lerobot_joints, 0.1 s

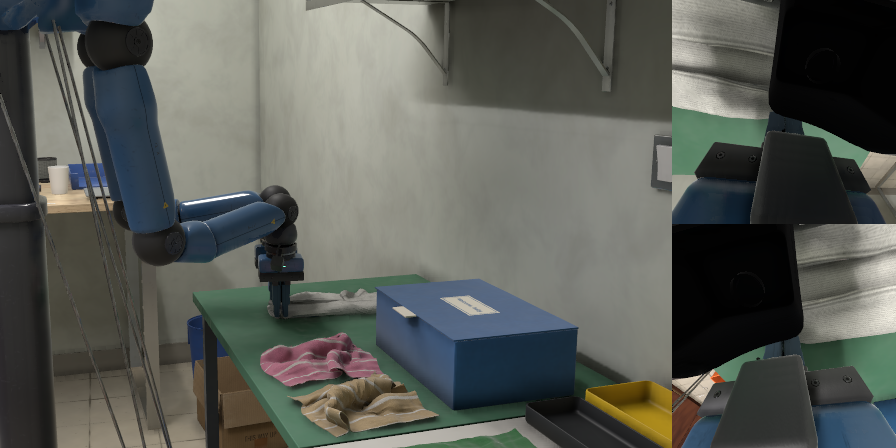R joints -30 5 95 2 -98 -51, 416 -10 817, 1 5 -100, 99 -16 0, 7. L joints -17 2 97 3 -100 -82, 433 96 817, -1 -5 -100, -99 15 0, 6. Torso joints 718. Base. Camera -39 -1748 1334, 31 93 -18, 95 -32 0
{"right_j1.pos": -30.0, "right_j2.pos": 4.9, "right_j3.pos": 94.5, "right_j4.pos": 2.5, "right_j5.pos": -97.7, "right_j6.pos": -50.5, "right_grip.pos": 8, "left_j1.pos": -16.7, "left_j2.pos": 2.5, "left_j3.pos": 97.4, "left_j4.pos": 3.2, "left_j5.pos": -99.5, "left_j6.pos": -81.7, "left_grip.pos": 6, "t1.pos": 717.9, "forward.pos": 0.0, "left.pos": 0.0, "turn_left.pos": 0.0}

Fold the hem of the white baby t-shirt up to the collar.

{"right_j1.pos": -30.0, "right_j2.pos": 5.1, "right_j3.pos": 94.4, "right_j4.pos": 2.4, "right_j5.pos": -97.8, "right_j6.pos": -50.6, "right_grip.pos": 8, "left_j1.pos": -16.6, "left_j2.pos": 2.5, "left_j3.pos": 97.4, "left_j4.pos": 3.2, "left_j5.pos": -99.6, "left_j6.pos": -81.7, "left_grip.pos": 8, "t1.pos": 717.6, "forward.pos": 0.0, "left.pos": 0.1, "turn_left.pos": 0.0}
